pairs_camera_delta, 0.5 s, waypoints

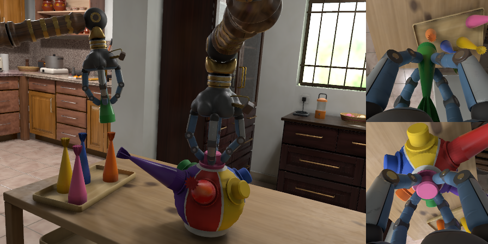R 79 87 877, -6 98 19, -98 -10 16, 37, tips 0 -28 178, 29 0 179, 0 29 179, -28 0 178. L -281 -80 1199, 10 99 12, 20 10 -98, 31, tips 0 25 178, 25 0 179, 0 -26 179, -25 0 179. Camera 466, 6 -98 -19

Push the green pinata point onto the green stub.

R: position x=-1 y=+1 z=+0 rotation rx=+1.0 ry=-15.7 rz=-3.5 grip=-15 thumb thumb_x=+0 thumb_y=+29 thumb_z=-18 index index_x=-41 index_y=+0 index_z=-28 middle middle_x=+1 middle_y=-43 middle_z=-29 ring ring_x=+39 ring_y=+0 ring_z=-26 | L: position x=+69 y=+27 z=-94 rotation rx=-10.9 ry=+3.4 rz=-18.7 grip=-15 thumb thumb_x=+0 thumb_y=-12 thumb_z=-6 index index_x=-19 index_y=-1 index_z=-10 middle middle_x=+0 middle_y=+18 middle_z=-9 ring ring_x=+19 ring_y=+0 ring_z=-10
